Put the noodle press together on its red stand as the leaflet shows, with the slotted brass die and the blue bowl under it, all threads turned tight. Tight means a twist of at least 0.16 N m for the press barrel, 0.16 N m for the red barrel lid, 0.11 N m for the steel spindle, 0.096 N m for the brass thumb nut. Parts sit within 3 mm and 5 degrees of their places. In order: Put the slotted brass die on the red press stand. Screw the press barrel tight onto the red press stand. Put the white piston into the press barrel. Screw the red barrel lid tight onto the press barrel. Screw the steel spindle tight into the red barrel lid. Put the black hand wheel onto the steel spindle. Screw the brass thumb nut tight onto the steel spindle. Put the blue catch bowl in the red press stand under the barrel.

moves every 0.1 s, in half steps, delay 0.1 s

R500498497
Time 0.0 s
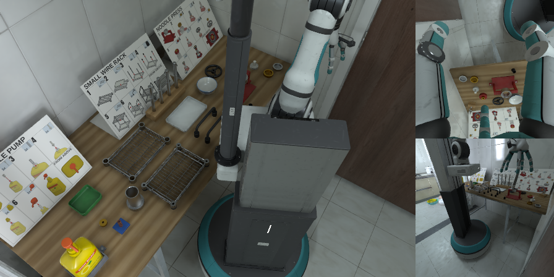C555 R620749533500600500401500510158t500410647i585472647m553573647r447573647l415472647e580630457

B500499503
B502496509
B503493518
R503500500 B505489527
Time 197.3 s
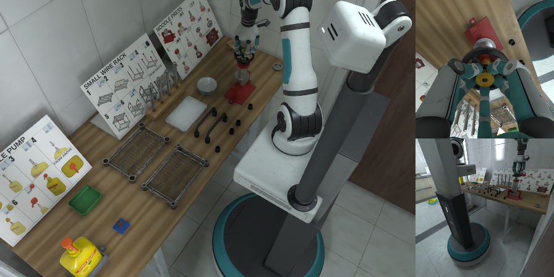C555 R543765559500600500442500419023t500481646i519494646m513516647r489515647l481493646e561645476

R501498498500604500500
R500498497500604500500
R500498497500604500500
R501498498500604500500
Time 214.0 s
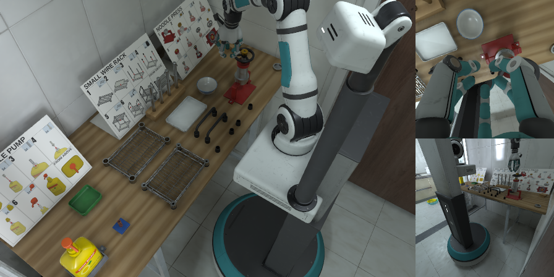C555 R521760552496599510597507477035t500474647i524492646m516520647r485521647l475492647e556640468

R457588480534430502500
R476602485540438502500
R488594490536452501500
R495572493528466500500
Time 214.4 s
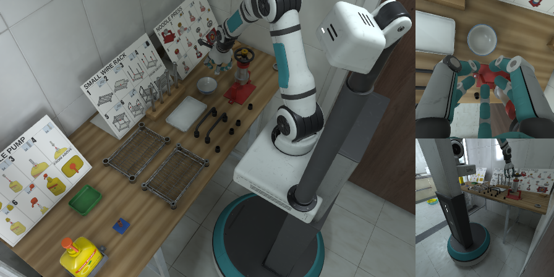C555 R512780548485594530596505529035t500474647i524492646m515520647r485521647l475492647e551642469

R495558496524472499500
R494556495523474498500
R492566494527472496500
R493576492533466494500
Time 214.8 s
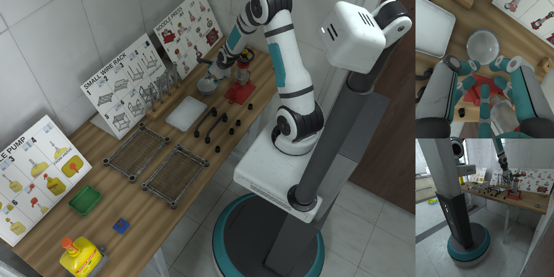C555 R510793548479588543587497549035t500474647i524492646m515520647r485521647l475492647e547648475

R493570492529470493500
R495552493522478495500
R498528496515488497500
hold
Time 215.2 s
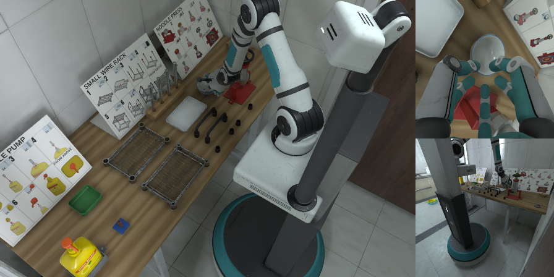C555 R508806547473579555575482563036t500474647i524492646m515520647r485521647l475492647e541659484

R501500498
hold
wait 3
R502498501
hold
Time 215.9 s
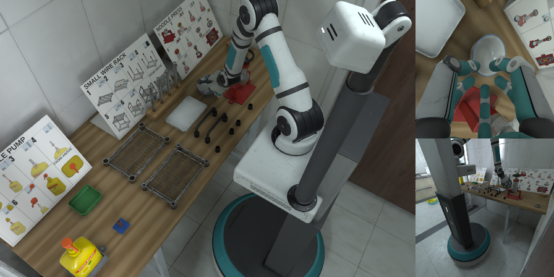C555 R508807547473579556575481564036t500474647i524492646m515520647r485521647l475492647e540661485

hold
R500522503t500501500m499500500r500499500l501500500
R499546507i499500500
R498552509
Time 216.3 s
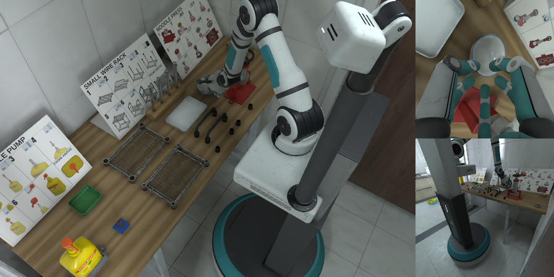C555 R508809548473579556575481564035t500475647i524492646m515520647r485521647l475492647e540662486

R499546507
R498538506
R499532504
R499518502
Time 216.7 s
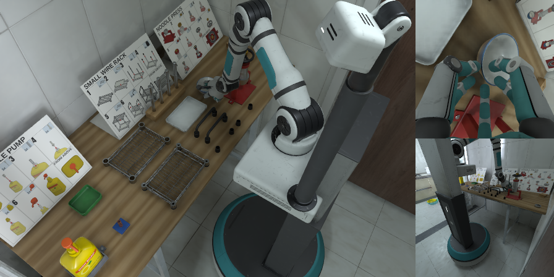C555 R507819550473579556575481564034t500475647i524492646m515520647r485521647l476492647e537672491

R500504500
hold
hold
Rt500502500i499501500m499498500r501498500l502501500
Rt500505500i496502500m497496500r503496500l505502500
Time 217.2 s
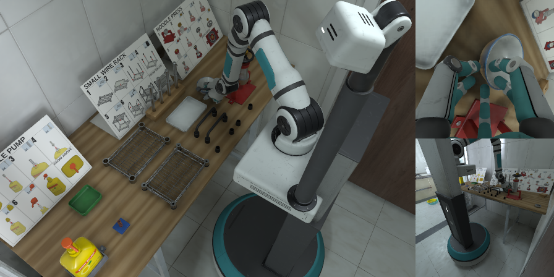C555 R507822550473578556575481564034t500475647i523492646m515520647r485521647l476492647e536674492

Rt500505500m497496500r503496500l505502500
Rt500505500i496501500m497495500r503496500l506502500
Rt500505500i496501500m497495500r503496500l506502500
Rt500505500i496501500m497495500r503496500l506502500
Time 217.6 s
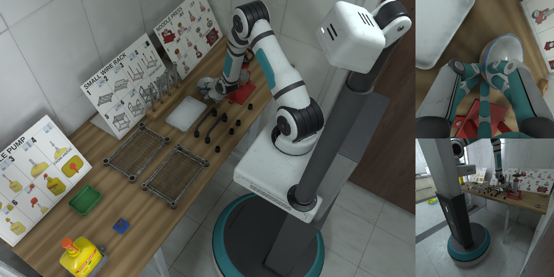C555 R507822550473579556575481564023t500481647i519494646m511516647r488516647l482494647e536674492

Rt500505500i495501500m496495499r503495499l506502499
Rt500505500i495502500m496495499r504495499l506502499
Rt500500499i495502500m499499500r501500500l506502500
Rt500499499i494502500m499500499r500501500l505501500
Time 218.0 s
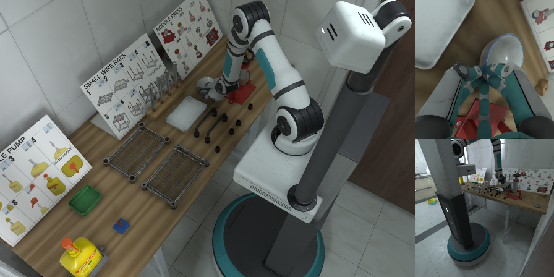C555 R507822550473579556575481564013t500486647i515495647m509512648r490512647l489497647e536674492

Ri494501499l506502501
Ri493501499l507502502
Ri492502500
Ri491502501l504501500
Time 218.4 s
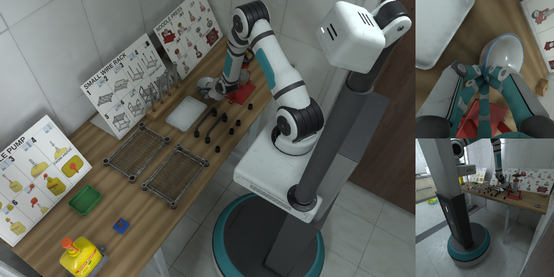C555 R507822550473579556575481564016t500484646i512497648m509513647r490513647l493498650e536674492

Rt500502499i492501498m497497498r503497498l506502497
Rt500505498i491502492m495494496r505494496l510503494
R503496500
R508472493i492501493
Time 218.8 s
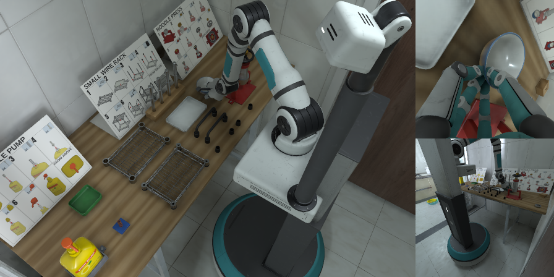C555 R507822550473579555575481564013t500486646i510498649m509512647r492511646l494498650e536674492

R511444486t500502499l508503495
R515422481
R522412476500498500500i492501495
R532412467500492500500t500503498
